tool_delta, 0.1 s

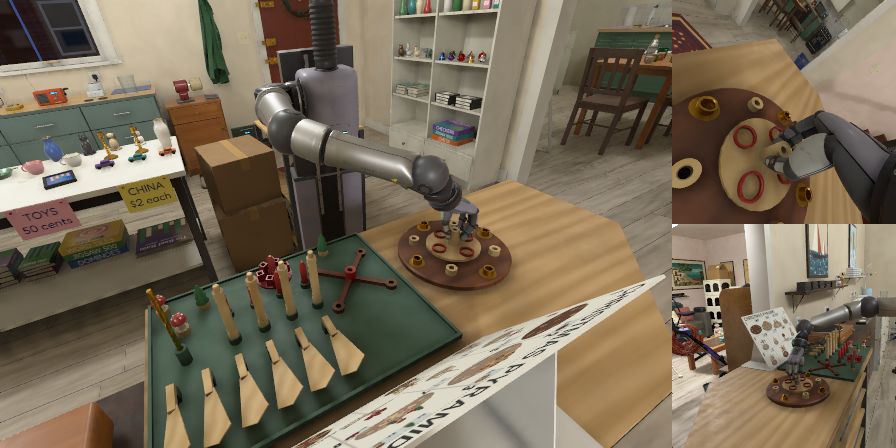R 239 426 594, 1 100 2, 92 -2 40, 15, tips 13 24 104, 17 51 106, 3 51 105, -10 45 102. Base. Camera 485, -4 54 84, 100 7 0

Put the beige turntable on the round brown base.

R500500502500500500485t501510497i500493498m500495498r500500500 B500500500
